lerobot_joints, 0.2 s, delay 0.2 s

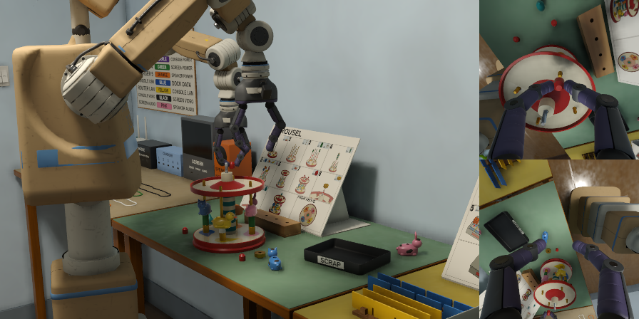R joints 135 6 -119 99 -59 40 5, 371 -109 1111, 0 0 -100, -100 4 0, 37, tips 0 -27 145, 0 27 146. L joints 115 36 -123 95 -71 18 -37, 420 321 995, 0 1 -100, 100 -5 -1, 12, tips 0 14 145, 0 -14 146. Torso joints 550. Base. Camera -39 -1503 1356, 25 95 -18, 96 -26 -3
{"right_j1.pos": 135.3, "right_j2.pos": 6.0, "right_j3.pos": -119.0, "right_j4.pos": 98.9, "right_j5.pos": -59.5, "right_j6.pos": 40.1, "right_j7.pos": 4.7, "right_grip.pos": 29, "right_thumb_x.pos": 0.0, "right_thumb_y.pos": -26.9, "right_thumb_z.pos": 145.4, "right_index_x.pos": 0.0, "right_index_y.pos": 26.9, "right_index_z.pos": 146.2, "left_j1.pos": 115.4, "left_j2.pos": 36.4, "left_j3.pos": -123.2, "left_j4.pos": 95.2, "left_j5.pos": -71.0, "left_j6.pos": 17.7, "left_j7.pos": -37.0, "left_grip.pos": 9, "left_thumb_x.pos": 0.0, "left_thumb_y.pos": 14.4, "left_thumb_z.pos": 145.1, "left_index_x.pos": 0.0, "left_index_y.pos": -13.8, "left_index_z.pos": 145.6, "t1.pos": 550.2, "forward.pos": 0.0, "left.pos": 0.0, "turn_left.pos": 0.0}

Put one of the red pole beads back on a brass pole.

{"right_j1.pos": 135.4, "right_j2.pos": 6.1, "right_j3.pos": -119.0, "right_j4.pos": 99.0, "right_j5.pos": -59.5, "right_j6.pos": 40.1, "right_j7.pos": 4.7, "right_grip.pos": 30, "right_thumb_x.pos": 0.0, "right_thumb_y.pos": -27.1, "right_thumb_z.pos": 145.5, "right_index_x.pos": 0.0, "right_index_y.pos": 27.7, "right_index_z.pos": 146.2, "left_j1.pos": 113.7, "left_j2.pos": 36.2, "left_j3.pos": -123.3, "left_j4.pos": 94.9, "left_j5.pos": -69.6, "left_j6.pos": 16.4, "left_j7.pos": -37.5, "left_grip.pos": 0, "left_thumb_x.pos": 0.0, "left_thumb_y.pos": 4.6, "left_thumb_z.pos": 141.3, "left_index_x.pos": 0.0, "left_index_y.pos": 0.9, "left_index_z.pos": 139.8, "t1.pos": 550.3, "forward.pos": 0.0, "left.pos": 0.0, "turn_left.pos": 0.0}
